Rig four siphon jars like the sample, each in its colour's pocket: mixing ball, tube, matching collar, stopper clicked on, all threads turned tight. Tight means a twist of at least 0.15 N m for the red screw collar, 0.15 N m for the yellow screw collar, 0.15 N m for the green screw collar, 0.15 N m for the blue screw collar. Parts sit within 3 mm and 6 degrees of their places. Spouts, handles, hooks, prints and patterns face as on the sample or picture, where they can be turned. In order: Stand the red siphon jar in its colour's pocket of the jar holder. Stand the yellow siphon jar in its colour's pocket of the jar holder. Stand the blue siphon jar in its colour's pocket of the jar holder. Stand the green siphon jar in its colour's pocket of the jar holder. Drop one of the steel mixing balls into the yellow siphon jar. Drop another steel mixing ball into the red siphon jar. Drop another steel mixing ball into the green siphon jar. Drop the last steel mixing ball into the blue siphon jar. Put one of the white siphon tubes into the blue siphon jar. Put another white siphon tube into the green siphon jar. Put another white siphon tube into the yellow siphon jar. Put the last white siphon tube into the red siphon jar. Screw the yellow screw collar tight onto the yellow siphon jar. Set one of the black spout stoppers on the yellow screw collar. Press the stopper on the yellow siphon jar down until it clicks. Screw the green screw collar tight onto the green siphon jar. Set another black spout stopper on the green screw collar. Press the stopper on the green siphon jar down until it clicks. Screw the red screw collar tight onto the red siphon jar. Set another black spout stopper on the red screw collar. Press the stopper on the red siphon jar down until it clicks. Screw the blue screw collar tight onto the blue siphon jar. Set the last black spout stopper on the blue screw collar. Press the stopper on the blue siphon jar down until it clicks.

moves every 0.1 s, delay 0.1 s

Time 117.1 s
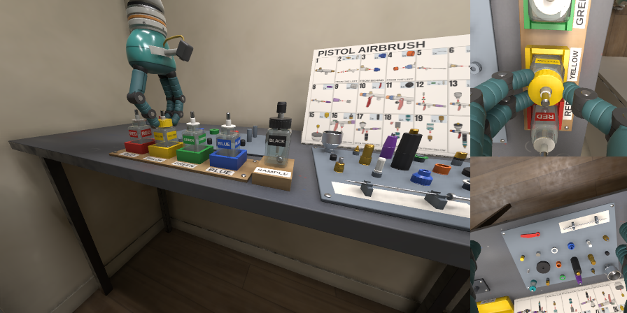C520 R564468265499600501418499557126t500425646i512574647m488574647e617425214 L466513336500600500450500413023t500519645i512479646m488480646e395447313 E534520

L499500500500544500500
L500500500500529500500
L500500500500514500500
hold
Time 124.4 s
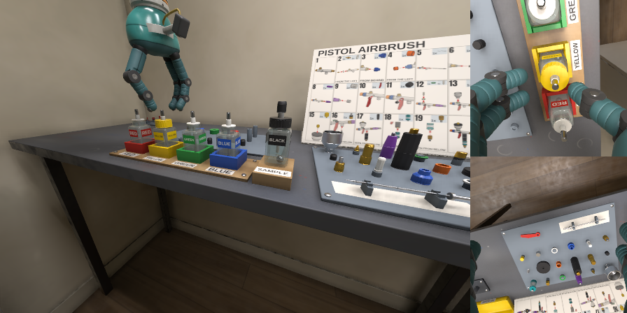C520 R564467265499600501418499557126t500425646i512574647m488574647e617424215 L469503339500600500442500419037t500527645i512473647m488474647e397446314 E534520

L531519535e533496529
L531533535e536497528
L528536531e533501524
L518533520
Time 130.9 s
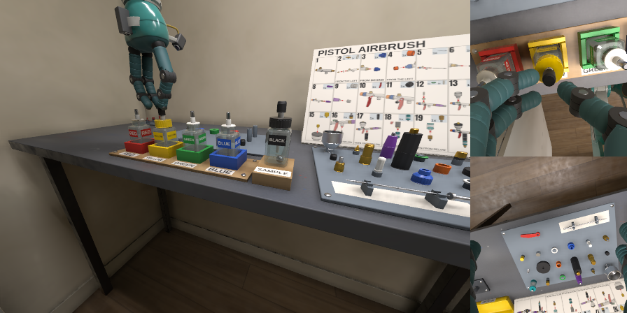C520 R564467265499600501418499557126t500425646i512574647m488574647e617424214 L465503335500600500581500442016t500517645i512483647m488485646e394447312 E534520

L491499511m500499500
L494505508m500499500
L497510504
L499512501
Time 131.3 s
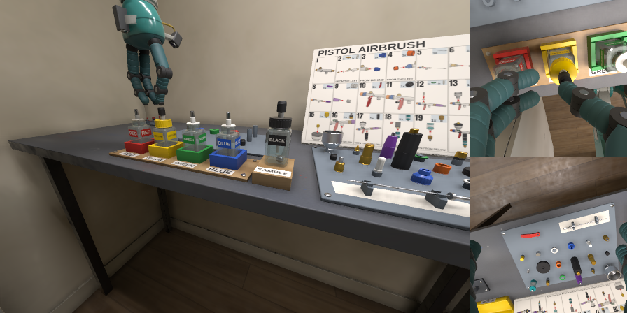C520 R564467265499600501418499557126t500425646i512574647m488574647e617424214 L463502339500600500581500442017t500518645i512483647m488484646e393447310 E534520

L498515501
L497518502t500502502
L496520503t500504503
L495519503500499502500t500505504
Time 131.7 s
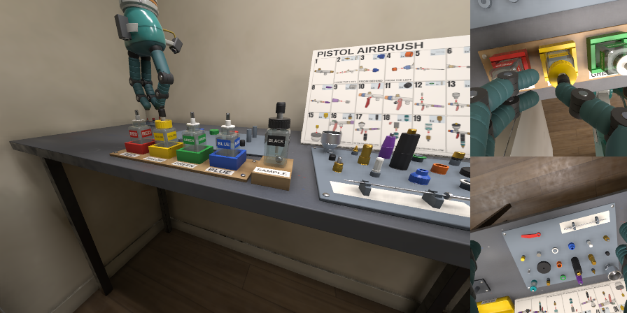C520 R564468265499600501418499557126t500425646i512574647m488574647e617425215 L463504340502600500581499442014t500515642i512483647m488483646e393447311 E534520

Lt500506505
L495519503t500507506
Lt500508506
Lt500508507
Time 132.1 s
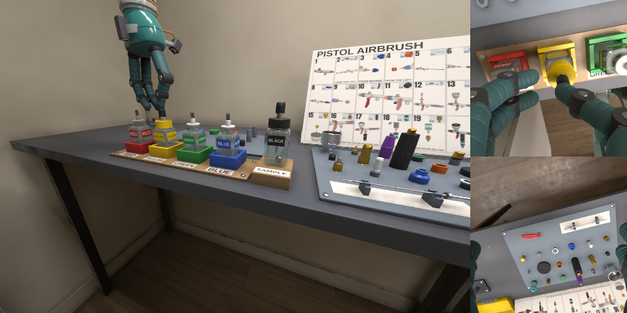C520 R564468265499600501418499557126t500425646i512574647m488574647e617425215 L463504340503600499581497442014t500515642i512483647m488483646e392447310 E534520

Lt500509507
Lt500510507
L495519503t500511506
L496513502
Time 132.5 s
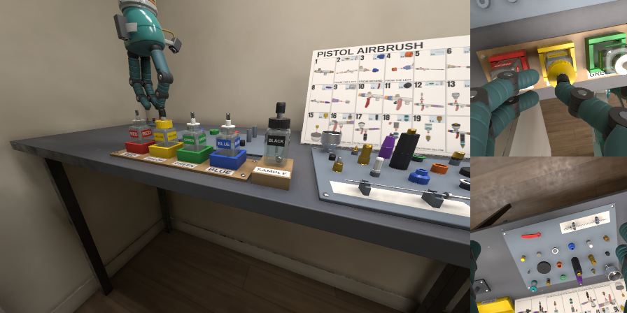C520 R564468265499600501418499557126t500425646i512574647m488574647e617425215 L463504340503600499581497442014t500515644i512483647m488483646e392447310 E534520

L498507502t500512506
L500502500
L501497499
L501493499t500508502
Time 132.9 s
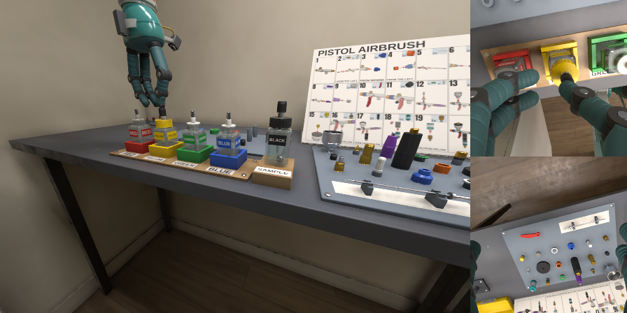C520 R564467265499600501418499557126t500425646i512574647m488574647e617425215 L462502340502600499582498442019t500520648i512483647m488483646e393447310 E534520

L500492499t500503500
L500495499t500494497
Lt500492496
hold
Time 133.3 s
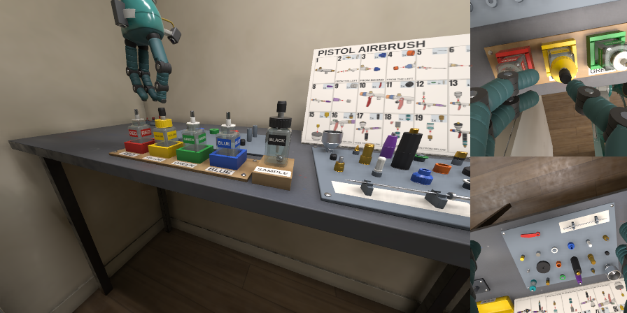C520 R564467265499600501418499557126t500425646i512574647m488574647e617424214 L462500339500600500582500442025t500525649i512483647m488483646e393446310 E534520

Lt500497498
L502499503500497500500t500504499i500495500m500495500
L506498513500487500500t500513500i500487500m500486501
L510500524500474500500t500516500i500484500m500484500
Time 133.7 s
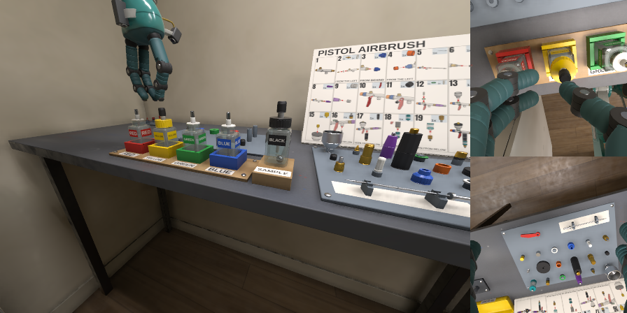C520 R564467265499600501418499557126t500425646i512574647m488574647e617424214 L463500340500600500583500444020t500520646i512482647m488482646e394446311 E534520

L515507534500459501500
L518513540500449501500
L518515539501445500500m500497500
L516515537501444500500e524500520
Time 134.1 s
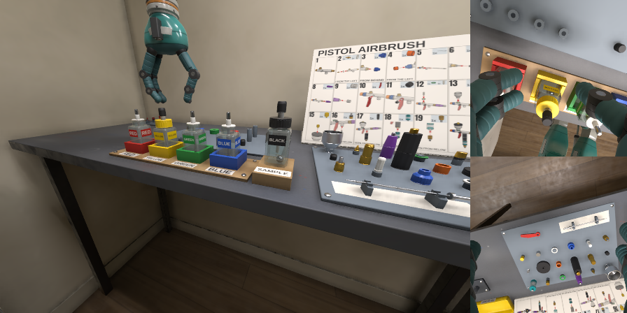C520 R564467265499600501418499557126t500425646i512574647m488574647e617424215 L470503356500600499600500508051t500535646i512467647m488467646e405446322 E534520

L515515535501444501500
L516514535501445501500
L516516536501444500500
L517516538501444500500e530505518
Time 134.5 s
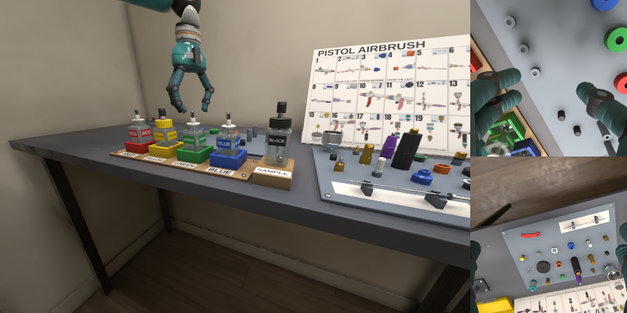C520 R564468265499600501418499557126t500425646i512574647m488574647e617424214 L476509369499600499568501573052t500535646i512466647m488466647e414447329 E534520

L517518539501445500500e535505519
L517519537501451500500e534506516
L512520528501465500500e526509512
L507517517501480500500
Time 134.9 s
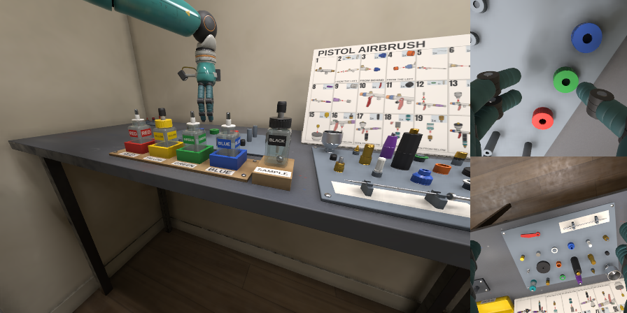C520 R564468265499600501418499557126t500425646i512574647m488574647e617424214 L484517386500600499493501600052t500535646i512466647m488466647e428450337 E534520

L503510507501491500500
hold
hold
hold
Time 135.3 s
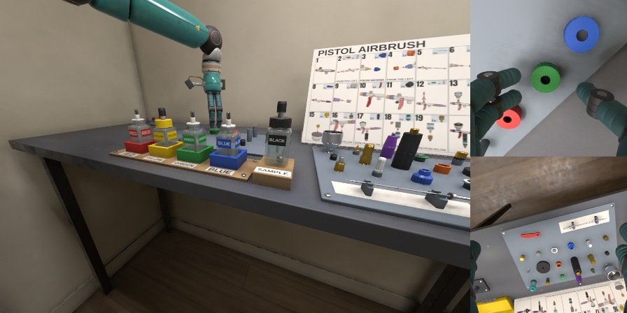C520 R564467265499600501418499557126t500425646i512574647m488574647e617424214 L486521390500600500474500597052t500535646i512466647m488466647e433452339 E534520

L500508500t500495500i500505500m500505500
L500515499
L500515498t500495500i500505500m500505500
L500510499t500494500i500506500m500505500
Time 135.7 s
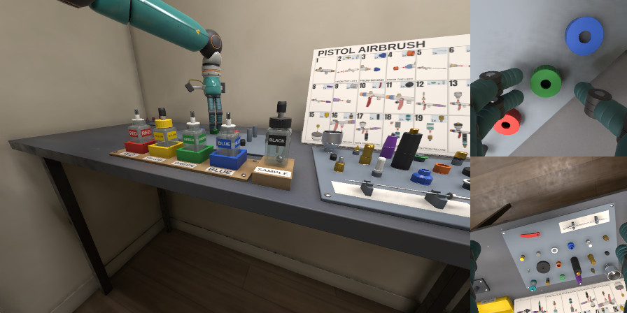C520 R564468265499600501418499557126t500425646i512574647m488574647e617425214 L486525390500600500474500597046t500532646i512469647m488469647e433453339 E534520

L500506500t500494500i500506500m500505500
Lt500494500i500506500m500505500
Lt500494500i500506500m500505500
Lt500494500i500506500m500505500
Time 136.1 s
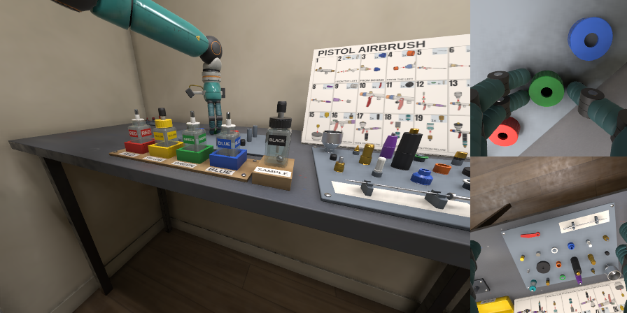C520 R564468265499600501418499557126t500425646i512574647m488574647e617424214 L486528390500600500474500597033t500525646i512476647m488475647e433454339 E534520

Lt500494500i500506500m500505500
Lt500499500i500501500m500501500
Lt500491497i500507498m500506498
L500498499t500483493i500513495m500512496
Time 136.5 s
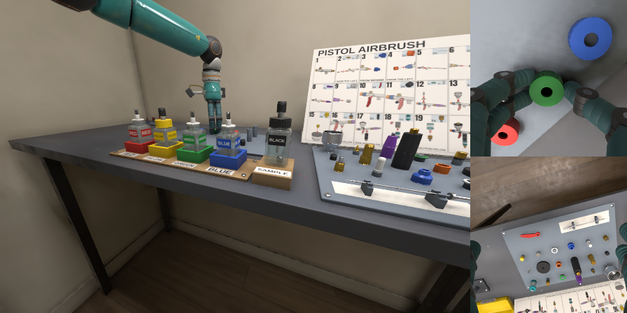C520 R564468265499600501418499557126t500425646i512574647m488574647e617424214 L486527390500600500474500597026t500522646i512480647m488478647e433454339 E534520

L500491496500498500500t500478490i500517493m500517494
L500482491500495500500
L499478476500488500500t500479491i500517494m500518494
L499477461499482500500
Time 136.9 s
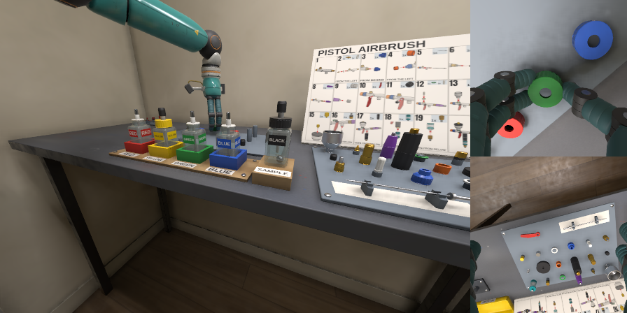C520 R564468265499600501418499557126t500425646i512574647m488574647e617424214 L486522387500600500468500595023t500519645i512481647m488479647e429451337 E534520

L498477453499477500500
L498479450500474501500
L499480449500472501500
L499480448499471500500
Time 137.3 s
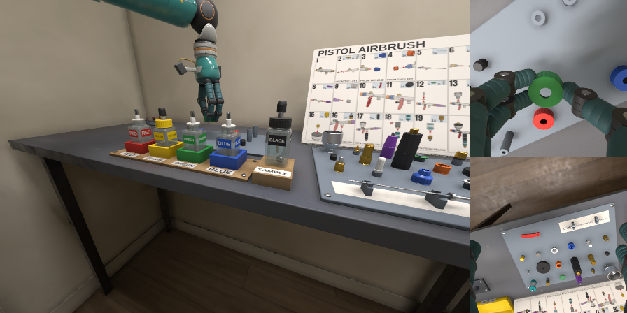C520 R564468265499600501418499557126t500425646i512574647m488574647e617425214 L485513369500600501441499581023t500519645i512481647m488479647e420447332 E534520

L499480448499471500500
L498481448499472500500
L498482449499475500500
L499485453499479500500
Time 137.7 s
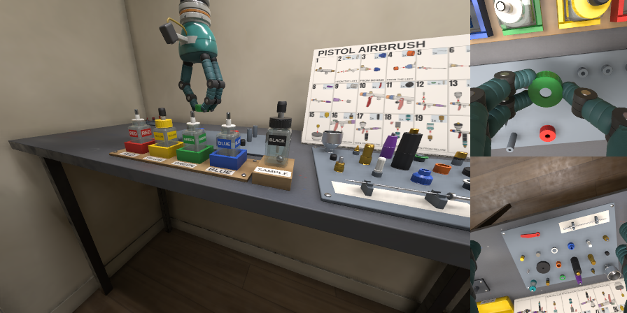C520 R564468265499600501418499557126t500425646i512574647m488574647e617425214 L484505346500600501413499549023t500519645i512481647m488479647e412444327 E534520

L499493464499485500500
L500501477499492500500
L500503489499497500500
L500501497499499500500
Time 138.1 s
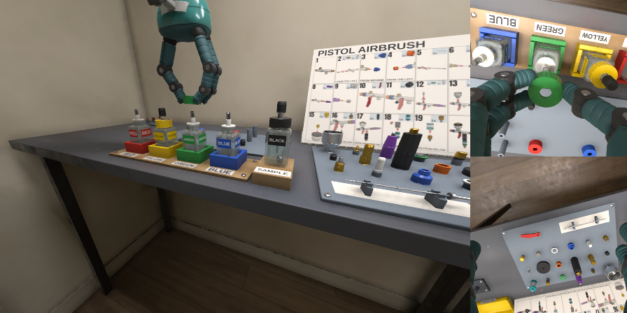C520 R564468265499600501418499557126t500425646i512574647m488574647e617425215 L484501330500600501404500527023t500519645i512481647m488479647e409443324 E534520

hold
L500500500499500500500
hold
L500501500
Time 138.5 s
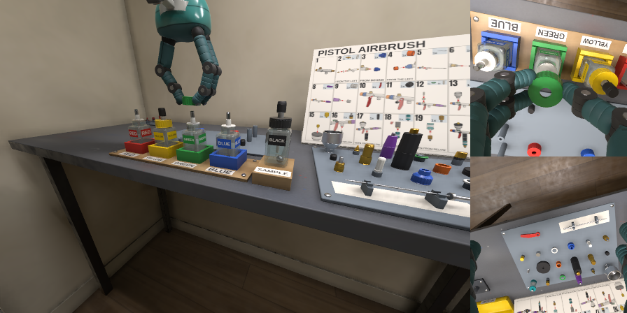C520 R564468265499600501418499557126t500425646i512574647m488574647e617424214 L483501329500600500403500526023t500519645i512481647m488479647e409444324 E534520

L500503500500503500500
L500505500500505500500
L500510500
L500515500
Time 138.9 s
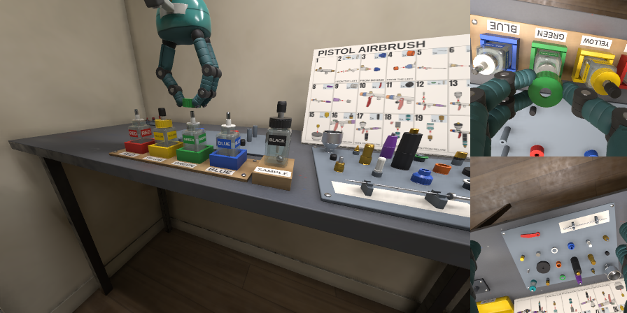C520 R564468265499600501418499557126t500425646i512574647m488574647e617424214 L484503329500600500405500530023t500519645i512481647m488479647e409444324 E534520

L500515500e501499500
L500511500
L500506500
hold
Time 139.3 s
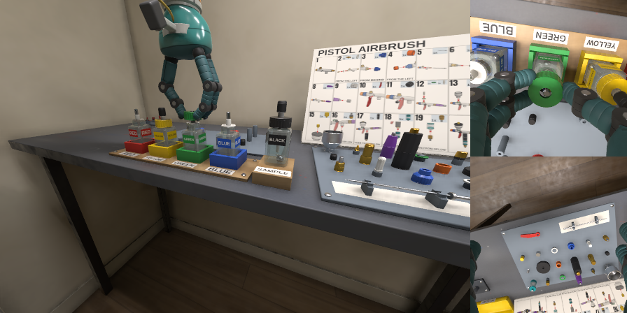C520 R564467265499600501418499557126t500425646i512574647m488574647e617424214 L484509329500600500405500530023t500519645i512481647m488479647e409444324 E534520

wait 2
L500500500
L500501500
L500503500
L500505500
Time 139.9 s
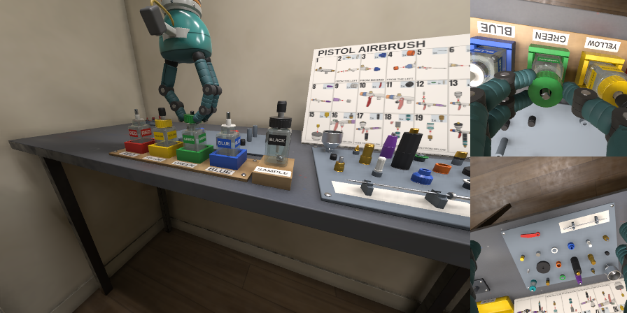C520 R564467265499600501418499557126t500425646i512574647m488574647e617424214 L483510329500600500405500530023t500519645i512481647m488479647e409444324 E534520

L500505500
L500503500
L499502500
hold
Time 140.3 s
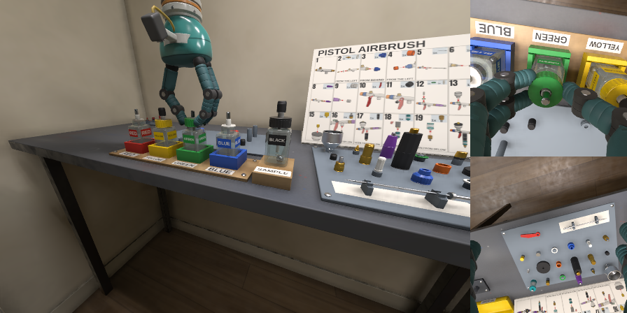C520 R564467265499600501418499557126t500425646i512574647m488574647e617424214 L483511329500600500405500530023t500519645i512481647m488479646e409444325 E534520

hold
L500501500
hold
hold
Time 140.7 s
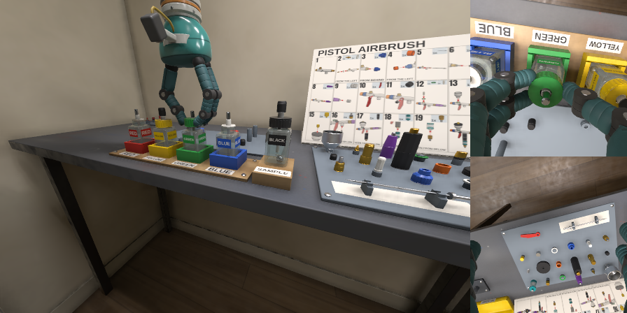C520 R564467265499600501418499557126t500425646i512574647m488574647e617424215 L483511329500600500405500530023t500519645i512481647m488479646e409444325 E534520

hold
L500501501500510500500
L500501501500522500500
L500501501500536500500
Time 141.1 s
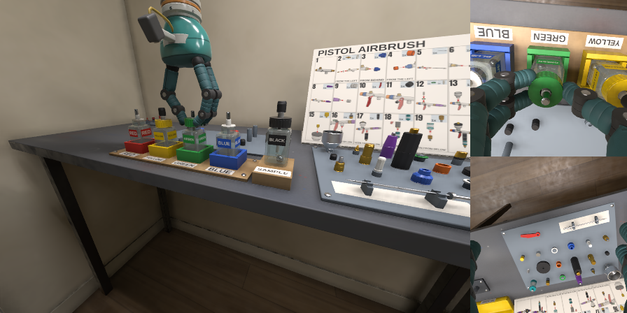C520 R564467265499600501418499557126t500425646i512574647m488574647e617424215 L483511329501600500411501545023t500519645i512481647m488479646e409445325 E534520

L500502501500548501500
L500502501500553501500
L501501501500554500500
L501501501500554500500
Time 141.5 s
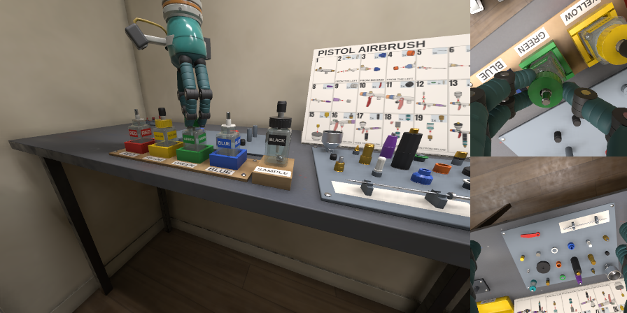C520 R564467265499600501418499557126t500425646i512574647m488574647e617424215 L484511329500600500458500591023t500519645i512481647m488479646e409445325 E534520

L501502501500554500500e501499501
L501501500500554500500t500480492i500518493m500518493
L501501500500555500500
L501502500500555500500
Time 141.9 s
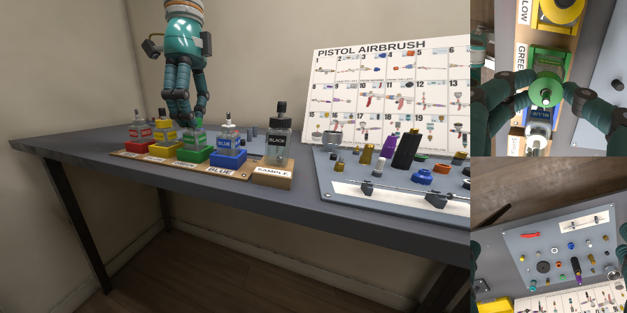C520 R564468265499600501418499557126t500425646i512574647m488574647e617424214 L484511330500600500539500592023t500520645i512481646m488479646e410445325 E534520

L501501499500555499500
L501501499500554499500e501497499
L501501499500554500500
L501501498500555500500
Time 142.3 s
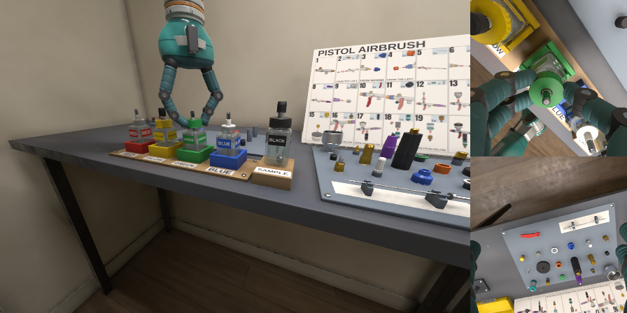C520 R564468265499600501418499557126t500425646i512574647m488574647e617425214 L484512329500600500594500534023t500520645i512481646m488480646e410445326 E534520

L501501498499554500500
L500501498499554500500
L500501498499555499500
L500501499499554499500
